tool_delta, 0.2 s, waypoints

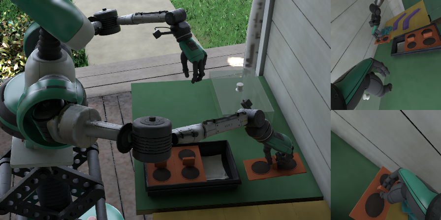R 335 944 960, 1 100 0, 99 -1 12, 7, tips 15 32 125, 21 55 122, 5 54 119, -10 40 66, -22 39 59. L 87 855 1307, 0 100 0, -64 0 77, 26, tips 15 -27 124, 24 -67 125, 6 -67 125, -10 -40 66, -21 -39 59. Base. Camera 1856, 0 61 79, 100 1 0

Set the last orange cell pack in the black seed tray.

R509481481500500479493t500510497i500495498m500496498r500500500l500500500 L500500500500500500499t499500500i500500500m500500500r500500500l500500500 B500500500
